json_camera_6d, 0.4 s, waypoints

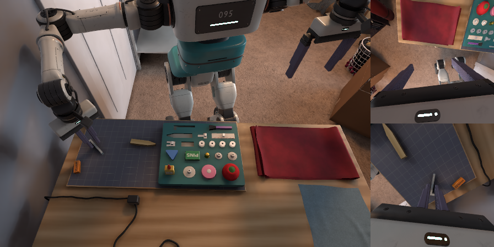R -331 66 748, 1 56 83, -69 61 -40, 16. L 394 -170 660, 0 56 83, -97 19 -13, 128. Camera 702, 0 -56 -83
{"right": {"position": [-0.331, 0.066, 0.748], "rotation": [0.728, 0.567, -0.386, -0.686, 0.607, -0.401], "gripper": 0.016}, "left": {"position": [0.394, -0.170, 0.660], "rotation": [0.230, 0.806, -0.545, -0.973, 0.191, -0.127], "gripper": 0.128}}

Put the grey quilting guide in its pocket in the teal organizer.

{"right": {"position": [-0.332, 0.068, 0.749], "rotation": [0.727, 0.568, -0.386, -0.687, 0.602, -0.407], "gripper": 0.016}, "left": {"position": [0.394, -0.170, 0.660], "rotation": [0.230, 0.807, -0.545, -0.973, 0.192, -0.127], "gripper": 0.128}}
